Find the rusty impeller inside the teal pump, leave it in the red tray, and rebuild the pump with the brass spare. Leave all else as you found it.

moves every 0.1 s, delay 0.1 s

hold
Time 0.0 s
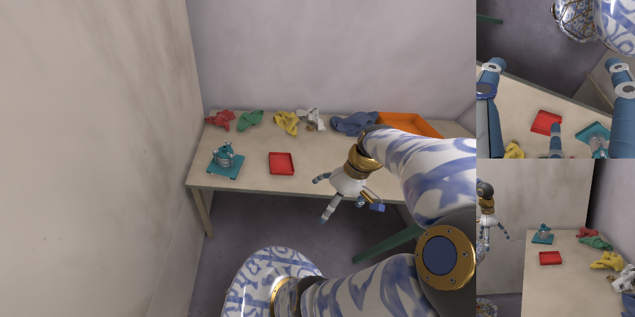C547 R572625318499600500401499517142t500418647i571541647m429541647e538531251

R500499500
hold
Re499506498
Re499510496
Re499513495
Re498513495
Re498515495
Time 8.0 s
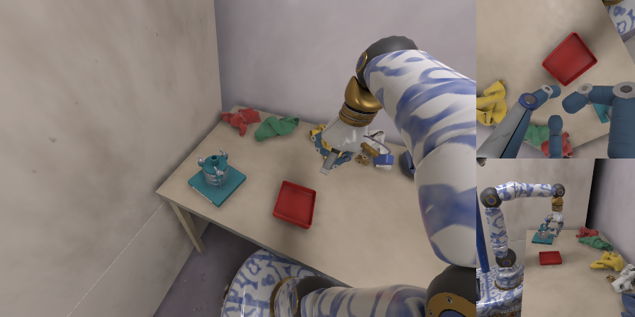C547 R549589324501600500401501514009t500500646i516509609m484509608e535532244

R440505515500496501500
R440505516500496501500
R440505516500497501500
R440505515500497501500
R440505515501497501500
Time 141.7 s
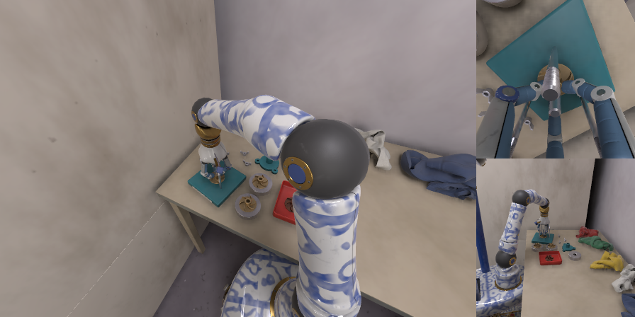C547 R477626349500600500402500520013t500482646i515509645m493502644e522539285

hold
Rt501510495i491491494m503498498
R500500499500499501500t500504498i497496498m501499499
Rt500499500i501500500m499500500
Rt500499500m499501500
R500499499t500498500i502500500m498501500
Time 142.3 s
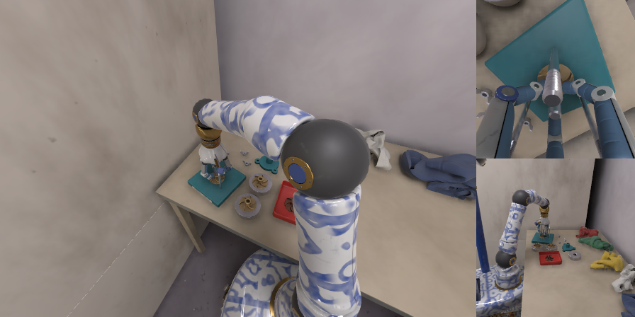C547 R477626349500600500402499519015t500481646i515510645m492503645e522539285

R501497500t500498500i503500500m498501500
R501491500t500495500i505502500m494503500
R500482500500501500500t500489500i511506501m485510501
R500470500t500485501i515509502m480513502
R500461500t500483500i518510501m479514501
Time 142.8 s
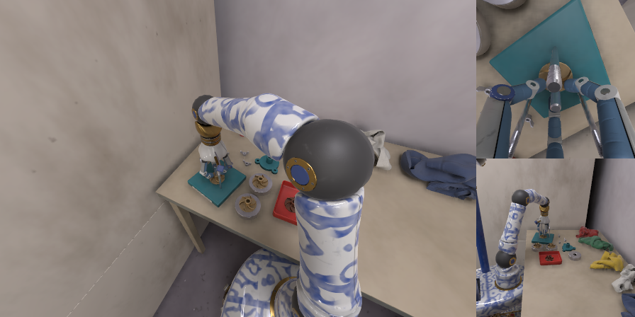C547 R477621349500600500402500520034t500472646i523513645m482509645e523538284

R501459500t500482500i518510501m481512501
R501462500t500482500i517510500m482511500
R505470501t500482500i517510500m483511500
R512480502t500485500i514508500m485509500
R525488504499498499500t500492500i508505500
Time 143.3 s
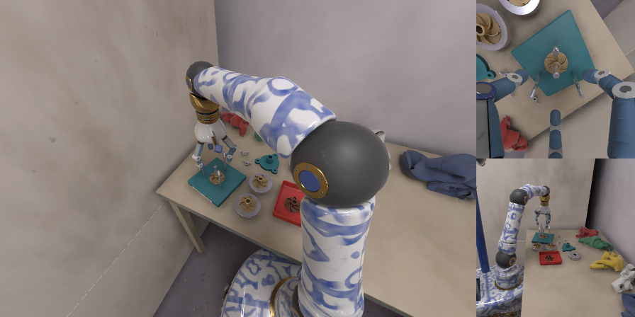C547 R479602349499600500402499520095t500444647i549528647m454527647e525537281

R538492506500497499500i502501500
R549496509500496500500t500499500
R555500510500495500500
R555504510500495499500
R554507509500495499500
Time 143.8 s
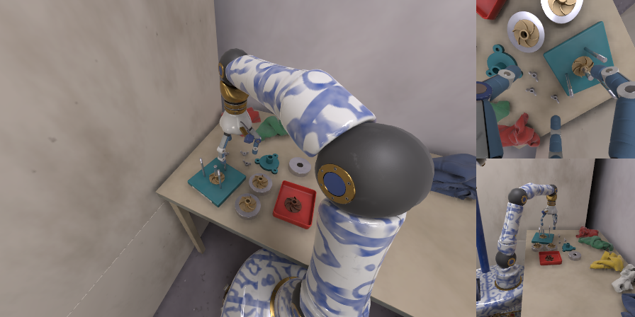C547 R502600353499600500401499513108t500438647i554531647m447531647e532535276

R552511509500494499500
R552516509500494499500
R552520510500494499500
R554523510500494499500
R554525509500494499500
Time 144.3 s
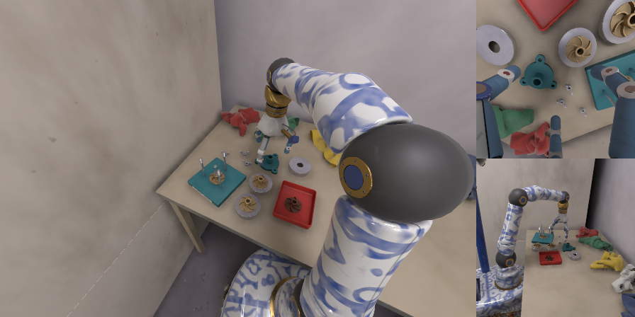C547 R529608357500600500400500502108t500438647i554531647m447531647e538535278

R553525509500494500500
R550524509500495500500
R544522508500496499500
R533517505
R521512503501499499500
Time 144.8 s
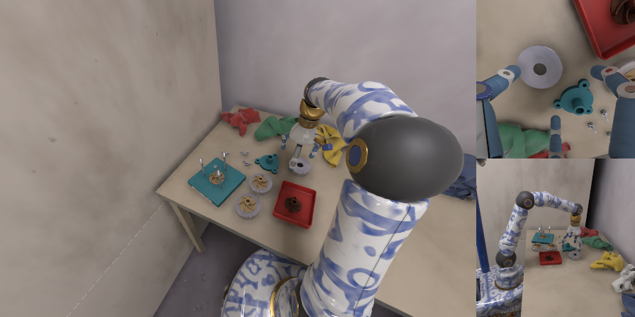C547 R555621361499600499400499493108t500438647i554531647m447531647e543538284

R510506502
hold
hold
hold
R500506500t500506500i496498500m504498500
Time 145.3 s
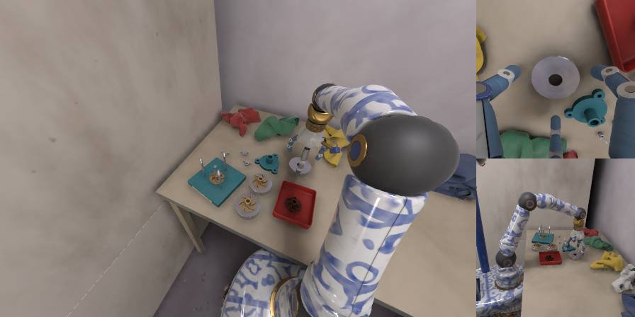C547 R559623362500600500400500492108t500438647i554531647m447531647e544538285

R500513500
R500519500i496498500m504498500
R500521500i496498500m504497500
R500518500i496498500m504497500
R500512500t500501500i496498500m504497500
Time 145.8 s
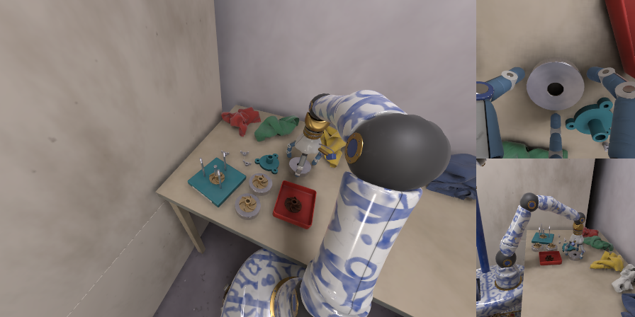C547 R559632362500600500400500492095t500444647i548528647m452527647e545539288

R500506500t500503500i496498500m504498500
Rt500503500i496498500m505498500
Rt500503500i496497500m505498500
Rt500503500i496497500m504498500
Rt500504500i496497500m504497500
Rt500504500i500500499m500499500
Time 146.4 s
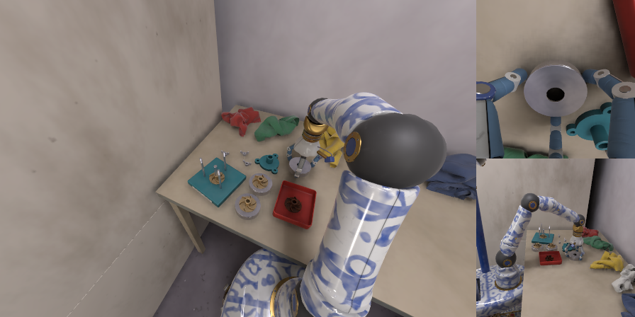C547 R559634362500600500400500492083t500449647i543525647m459524647e545539288

R500500500t500500499
Rt500506499i491495499m508495499
Rt500513498i482490497m517490496
Rt500518498i476486495m524487494
hold
Ri478487495
R500498500
R500491500
R500482499
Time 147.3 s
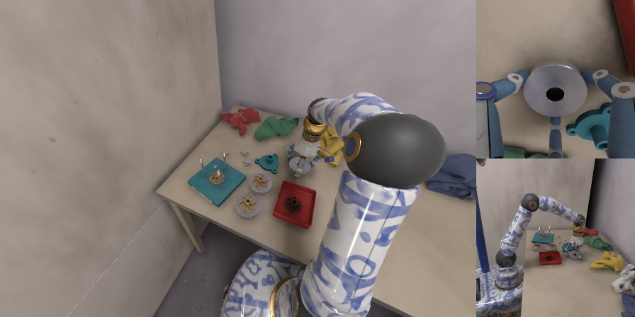C547 R559633362500600500400500492079t500451646i541524646m460523646e545539288

R497472499
R494466499
R489466498
R485470497
R481474496
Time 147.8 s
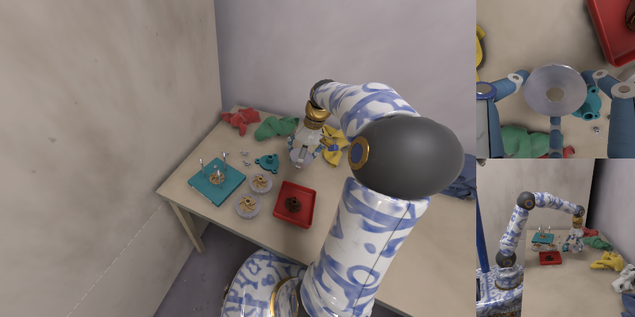C547 R555617361500600500400500492079t500451646i541524646m460523646e543537282

R476478495
R470480494
R463482493
R455480491
R449479489
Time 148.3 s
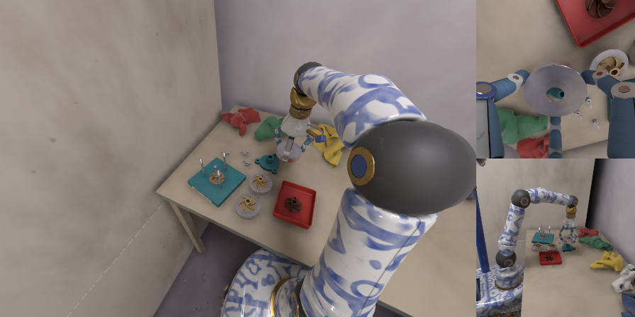C547 R537607358501600500400501493079t500451646i541524646m460523646e539535277

R446478489
R446479489m522489494
R446481489
R446484489
R445489489
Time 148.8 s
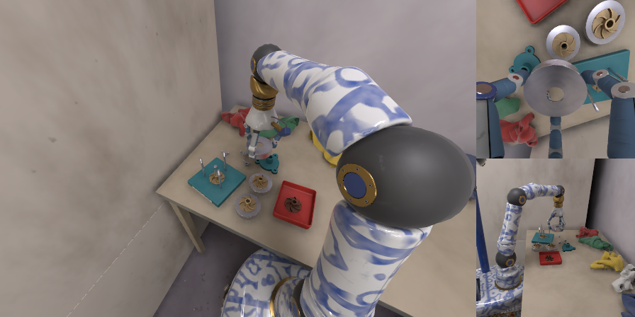C547 R509596353501600500400501492079t500451646i541524646m461523646e533534275

R445493489
R447497490
R452500491500500502500
R461505492
R471509494
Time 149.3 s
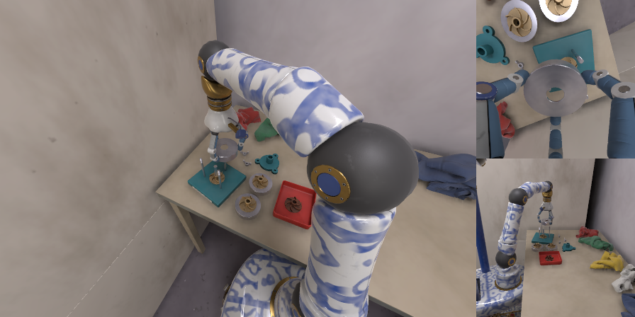C547 R482596348500600500400500493079t500451646i541524646m461523646e527536280

R482512497
R492513498
R499508499
R500502500
hold
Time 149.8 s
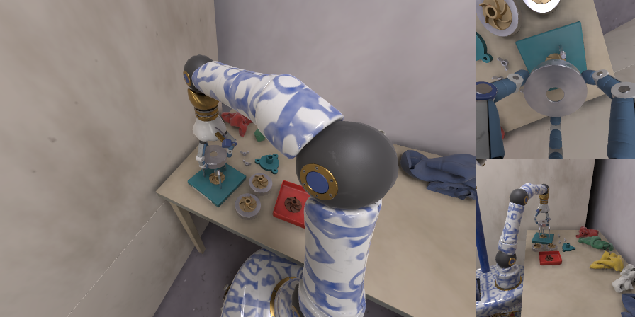C547 R477601347500600500400500492079t500451646i541524646m461523646e525537281

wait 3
R500500500
R500502500
R500504500
R501505500
R501505500
R500504500
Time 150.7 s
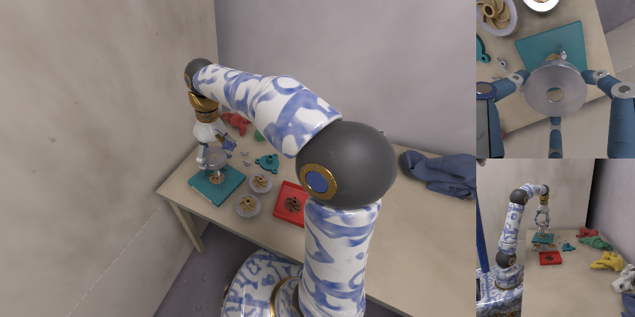C547 R478603347500600500400500492079t500451646i541524646m461523646e525537281

R500503500
Rm522490494
hold
hold
R500508500
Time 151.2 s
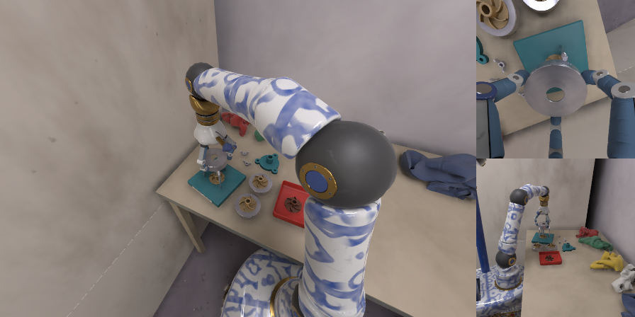C547 R477605347500600500400500492079t500451646i542524646m461523646e525537281

R500517500
R500524500
R501526499e495501502
R501527499
R500526499
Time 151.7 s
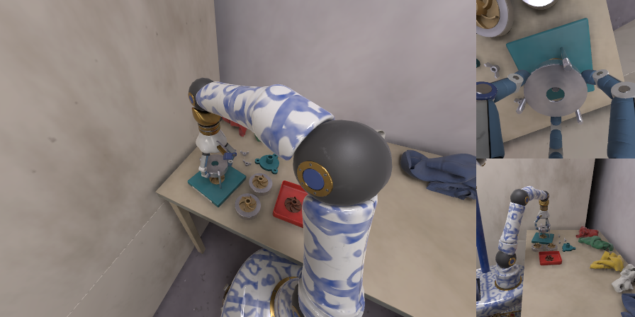C547 R478616347500600500400500493079t500451646i542524646m461523646e524538282

R500525500
R500522500
R500516500
R500510499
hold
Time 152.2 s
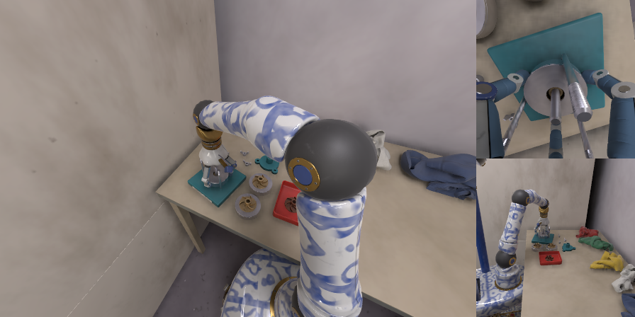C547 R478628347500600500400500493079t500451646i542524646m461523646e523539285

hold
hold
R501501500t500513498i482491497m517491497
R501501500500499500500t500504500i494497500m506497500
Rt500499500i501500500m499500500
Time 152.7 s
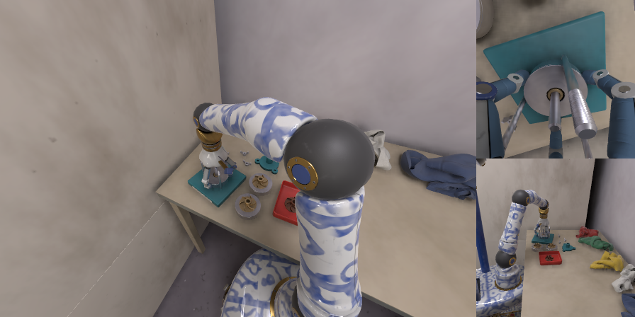C547 R478628347500600500400500492080t500451646i542525646m460524647e523539285

R500500500t500498500i501500500m499500500
Rt500498500i501500500m499501500
R500498500t500498500i502501500m499501500
R500490500t500495500i504502500m495503500
R500481500500501500500t500496500m495503500
R500469500t500499500i502501500
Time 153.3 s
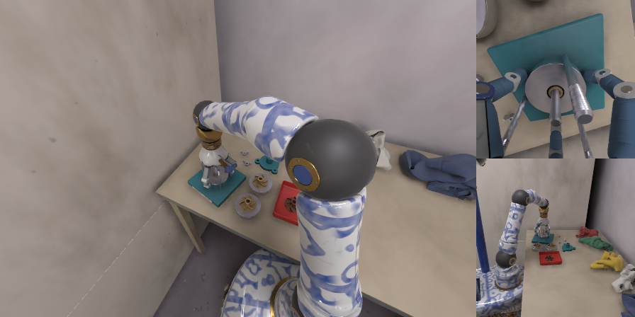C547 R477624347500600500400500492091t500445646i546527647m456527647e524538284

R500459500m498501500
R500456500
R501458499m499500500
R503465497
R507475493
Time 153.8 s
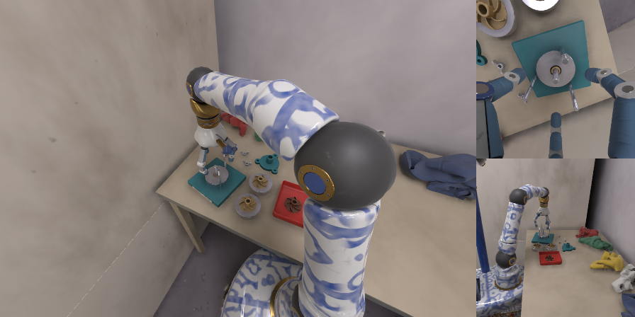C547 R478603347500600500400500493092t500446646i547527647m454527647e525537280

R514483486499499500500
R522488479
R528494473500498499500
R531499470500498499500
R529504471500498500500
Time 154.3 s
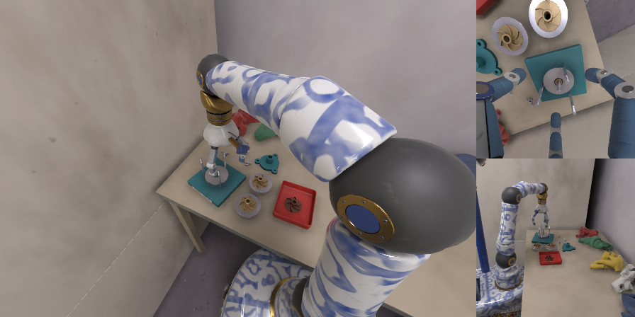C547 R489598335500600500400500490092t500446646i547527647m453527647e532532265

R527508474499498500500
R523514478499498499500
R521519480499498499500
R518525483500498499500
R516528485500498500500
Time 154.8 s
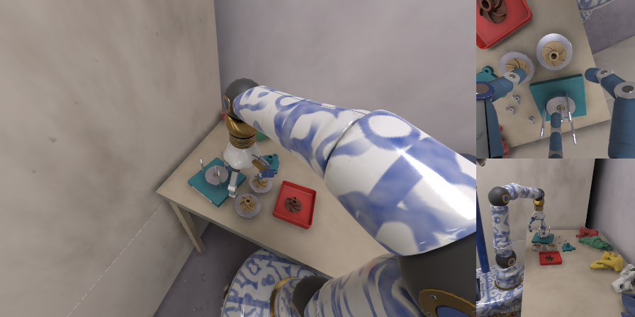C547 R501607323500600500401500486092t500446646i547527647m453527647e536531251

R511526489
R508520492
R504511496
hold
hold
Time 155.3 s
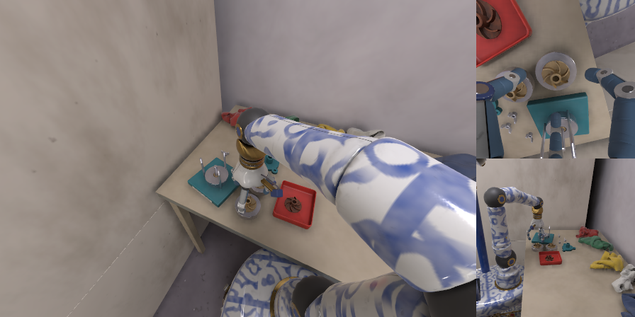C547 R505616319500600500401500485092t500446646i547527647m453527647e537531247

hold
R500502500t500505500i495497500m505497500
R500504500t500511500i490495500m509494500
R500505500t500512500i489494500m510494500
R500505500t500512500i490494500m510494500
R500505500t500512500i490494500m510494500
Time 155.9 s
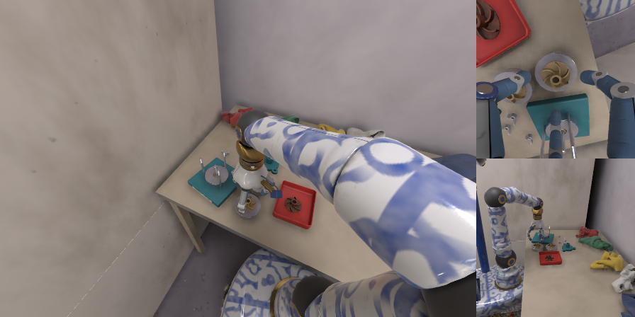C547 R505617319500600500401500485071t500457647i538522647m462522647e537531248

R500505500t500512500i490494500m510494500
R500506500t500512500i490494500m511494500
R500506500t500512500i490494500m511494500
R500505500t500502499i498499499m502499499
R500505500t500507498i491495497m509495497
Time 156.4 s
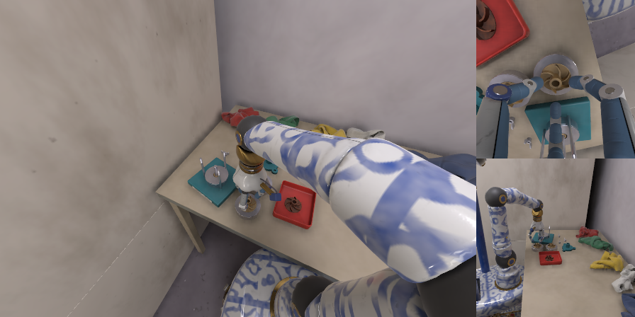C547 R505620319500600500401500485037t500475647i524513647m477514647e537531249

R500505500t500503500i496498500m504498500
R500505500t500503501i497499501m503498501
R500505500t500499501i501501501m499500501
R500505500t500506498i492495497m508495497
R500505500t500501500i499499500m501499500
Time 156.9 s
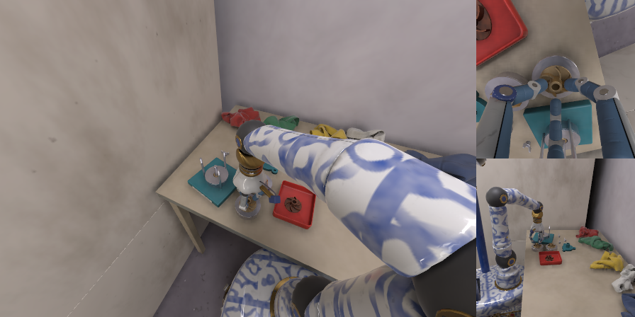C547 R505623319500600500401500485029t500478646i520512646m480511646e537531250

R500505500t500504499i495497498m506497498
R500505500t500497501i503502501m497502501
R500505500i502501501m497502501
R500503500
hold
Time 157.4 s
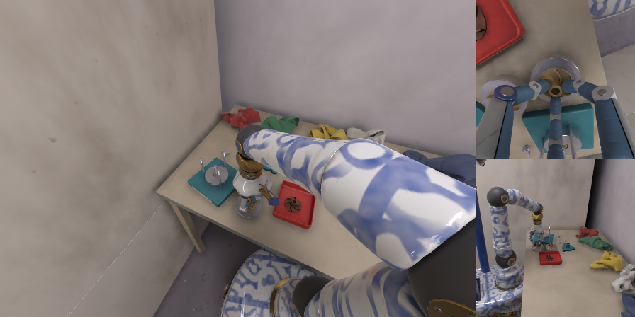C547 R505626319500600500401500485025t500479646i518510646m482510646e536531251

hold
Rt500504501i497498501m503498501
hold
Rt500505500i496498500m504498500
Rt500506500i495497500m505497500
Rt500501500i495497500m505497500
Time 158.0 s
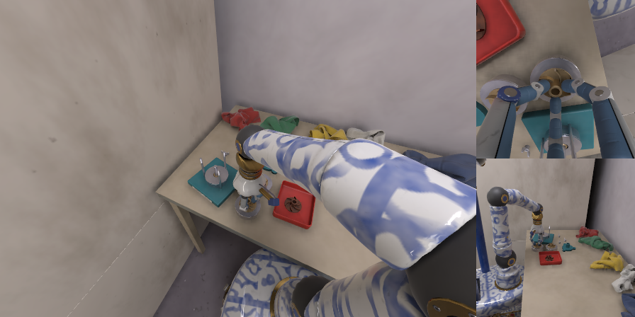C547 R505626319500600500401500485019t500483647i515509647m485509647e536531251

Rt500501499i499499499m501499499
Rt500506497i493496496m507496496
Rt500512494i487493492m513493492
Rt500515493i483491490m517491490
hold
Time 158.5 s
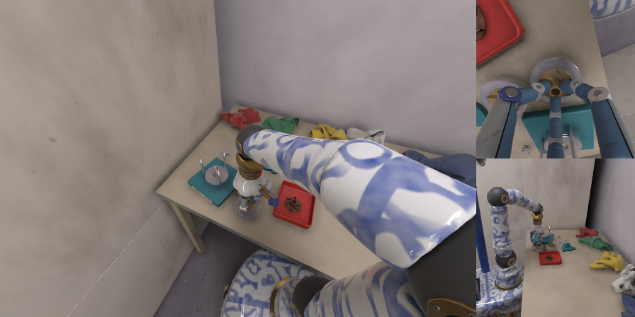C547 R505626319500600500401500485015t500485646i513508646m487508646e536531251

R500499500t500513494i484490491m516491491
R499491501
R498480502
R494466506500501500500
R489456511
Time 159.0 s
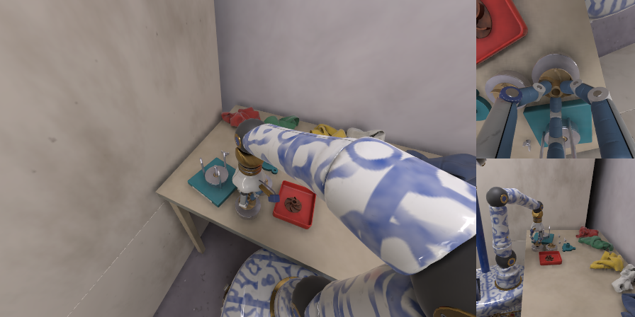C547 R504618321500600500401500486015t500485646i513508646m487508646e537531250

R484453516
R482456518
R481464519
R480471521
R478479522
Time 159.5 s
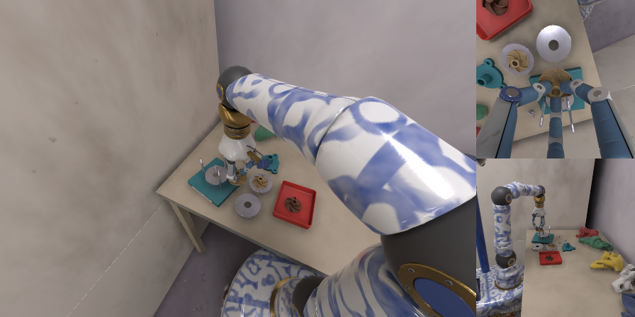C547 R494597330500600500401500486015t500485646i513508646m487508646e534531259

R476485523
R475493524
R476499525
R478506522
R482513518
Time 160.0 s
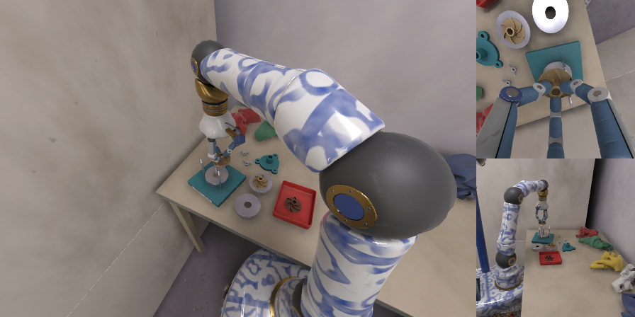C547 R482594342500600499401500486015t500485646i513508646m487508646e528535275

R487520513
R491524509
R495525505
R498521502
R500512500
